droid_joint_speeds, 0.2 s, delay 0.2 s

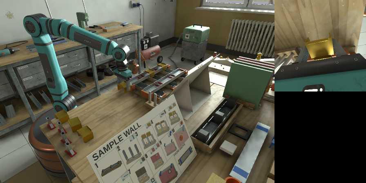R joints -8 -6 115 -1 71 -63, 577 67 111, 0 -1 -100, -94 33 0, 66. Base. Camera 1058 -745 664, -36 76 -53, 91 41 -4

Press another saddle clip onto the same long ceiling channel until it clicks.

[-0.43, 0.08, -0.12, 0.00, 0.01, 0.47, 0.49, 0.000, 0.000, 0.00]
